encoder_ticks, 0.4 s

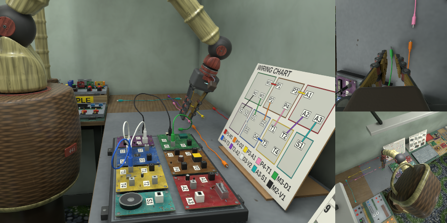R joints -25 33 37 67 16 63 -105, 517 309 875, -40 8 -91, 80 51 -31, 21. Torso joints 256. Base. Camera 711 -701 1160, -25 93 -26, 96 26 1
1760,2428,2467,2816,2233,2761,858,21,256,0,0,2048

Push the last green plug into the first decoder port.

1752,2435,2483,2822,2238,2726,847,21,256,0,0,2048
